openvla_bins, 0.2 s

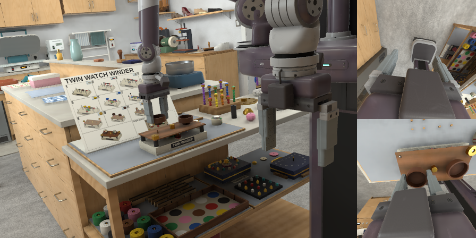R -72 -6 1115, 11 96 27, 75 -26 61, 52. L 191 49 529, 11 96 26, -60 -15 79, 94. Base. Camera 401, -10 -96 -26

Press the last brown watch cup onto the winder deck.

126 135 126 128 128 128 115 128 128 128 128 128 128 255 128 128 128
